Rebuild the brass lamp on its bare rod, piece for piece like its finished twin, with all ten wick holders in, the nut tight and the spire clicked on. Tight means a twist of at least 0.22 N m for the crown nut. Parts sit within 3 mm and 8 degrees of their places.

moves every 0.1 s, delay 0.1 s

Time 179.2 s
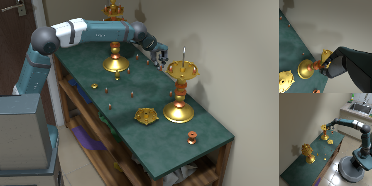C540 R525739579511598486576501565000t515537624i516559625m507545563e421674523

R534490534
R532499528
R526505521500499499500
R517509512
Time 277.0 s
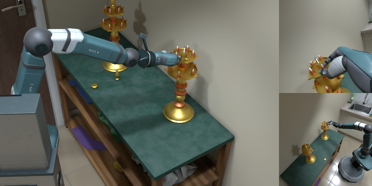C540 R540726577544541580588500452004t516534624i516560625m507545563e417671518

Ri499505500m500499504
Rt500497500m499499508
R499498500t499499500m499500504
R497489500
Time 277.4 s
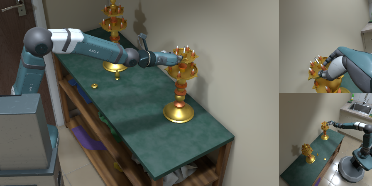C540 R540726577544541580588500452011t516528624i515566625m507543567e417671518

R493479501499499499500m500500502
R489475509498497499500m500500502
R487480521498495499500m500500502
R484489535497492499500m500500502
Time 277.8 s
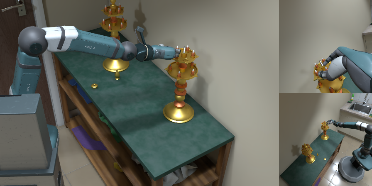C540 R537718580542541581589499455012t515528624i515566625m506543571e413670516

R481498544497490499500m500500502
R480509548497490499500m500500502
R480518548497490500500m500501502
R481524547498491500500
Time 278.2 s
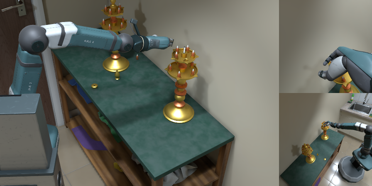C540 R530718595533544583594496465012t515528624i515566625m506543573e412670519

R481528545499491500500
R482531543499492500500
R482533542499492501500
R482534541499493501500
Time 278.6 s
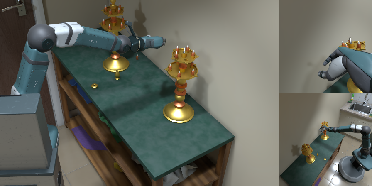C540 R522729614522547586597495478012t515528624i515566625m506544574e417673527

R483535541499493501500
R483536540499493500500
R483536539499493500500
R483536539499494501500
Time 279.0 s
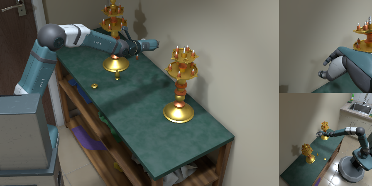C540 R514746633511549587599496490012t515528624i515566625m506544574e423678536

R484537538499494501500
R484537538499494501500
R484536538499494501500
R484537538499494501500
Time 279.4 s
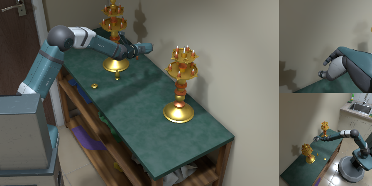C540 R507762649502550586600498499012t515528624i515566625m506544574e428687548

R484537538500494501500
R484537538500495500500
R485537537499495500500
R486538537499495501500
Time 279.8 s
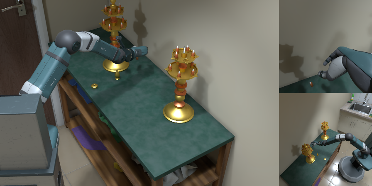C540 R501775663496551586600498506012t515528624i515566625m506544574e432699560

R486538538499495501500
R487537536499495500500
R489534534499496500500
R494527527500497501500
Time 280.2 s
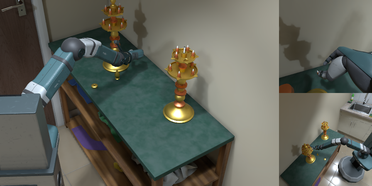C540 R495794681488553584599499514012t515528624i515566625m506544574e433714571

R499520518
R501510508
hold
R500499500
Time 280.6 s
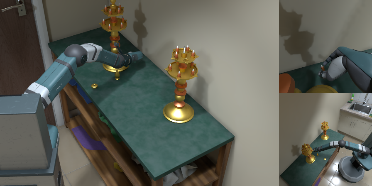C540 R494801688486553584599500516012t515528624i515566625m506544574e434726576

hold
R501501501
R505503506
R509507511
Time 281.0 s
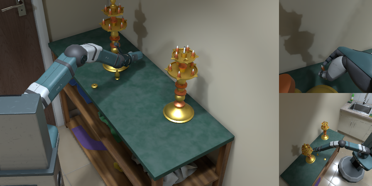C540 R494801688486553584599500516012t515528624i515566625m506544574e434726576

R511512514
R510515513
R507515509
R504512504
